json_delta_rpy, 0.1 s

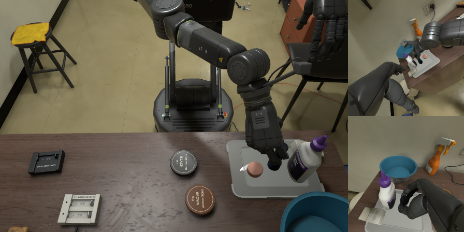R 714 176 940, 5 50 -87, 98 -17 -4, 18, tips 16 27 125, 24 60 126, 6 60 125, -10 43 56, -22 42 51. L 500 244 1100, 0 0 -100, -100 0 0, 96, tips 15 12 123, 21 -106 124, 4 -106 125, -13 -107 122, -28 -104 102. Camera 1010 -57 1474, -60 -4 -80, -1 100 -4

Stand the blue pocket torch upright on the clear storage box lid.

{"right": {"grip": 0.21, "middle": {"middle_x": 0.0, "middle_y": 1.3, "middle_z": 0.0}}}
